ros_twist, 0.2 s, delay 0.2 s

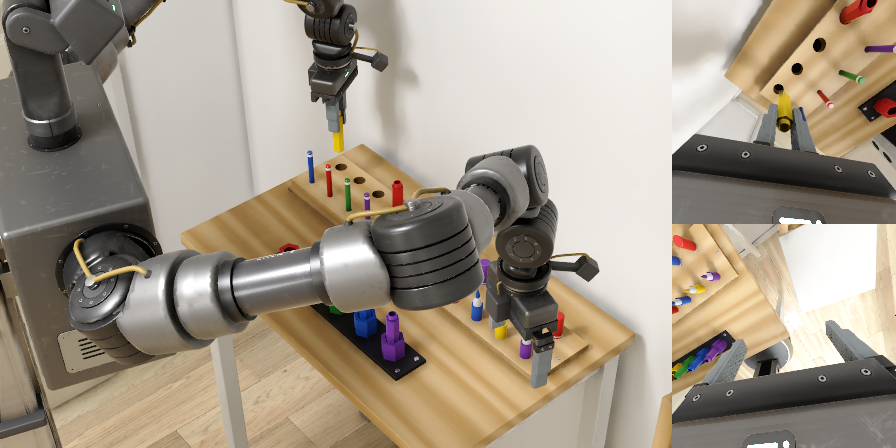R 564 -319 213, 0 0 -100, 0 -100 0, 110. L 564 380 148, 1 0 -100, -69 -73 -1, 19. Base. Camera 7 -1245 1316, 24 73 -64, 93 -35 -5

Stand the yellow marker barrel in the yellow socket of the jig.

right_twist: {linear: {x: 0.000, y: 0.000, z: 0.000}, angular: {x: 0.00, y: 0.00, z: 0.00}}
right_gripper: {position: 0.110}
left_twist: {linear: {x: -0.116, y: -0.206, z: 0.028}, angular: {x: 0.00, y: 0.00, z: 0.00}}
left_gripper: {position: 0.013}
cmd_vel: {linear: {x: 0.000, y: 0.000}, angular: {z: 0.00}}
